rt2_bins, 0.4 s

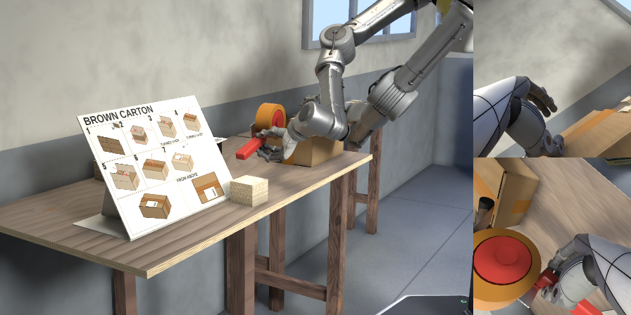R 648 -16 120, 83 -57 0, -21 -31 -93, 16, tips 16 34 134, 25 67 135, 7 65 135, -10 65 130. L 458 -326 139, 58 -57 -58, -42 40 -81, 42, tips 14 -24 131, 25 -82 135, 7 -82 135, -12 -83 131. Base. Camera 735 1703 485, -1 -97 -24, -100 1 0

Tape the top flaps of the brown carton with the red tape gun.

0 128 128 128 128 128 128 252 128 128 128 128 128 128 128 128 128 128 128 128 128 128 128 128 128 128 111 128 128 128 128 128 128 128 128 128 128 128 128 128 128 128
